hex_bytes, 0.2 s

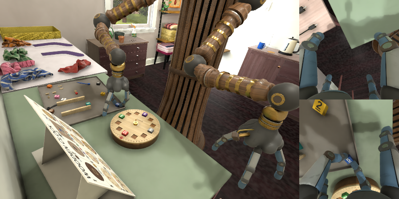R -128 576 823, 0 100 0, 92 0 -40, 19, tips 0 -19 178, 128 0 172, 0 19 178, -130 0 169. L 411 496 407, 0 100 0, -87 0 50, 195, tips 0 110 179, 110 0 179, 0 -110 179, -110 0 179. Base. Camera 603, 6 54 84, 99 -10 0

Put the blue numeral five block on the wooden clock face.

7FD8037F3800800800FAB800800800800800800800800800841800828800800800800800800000800800800800800800800800800800800800800800800
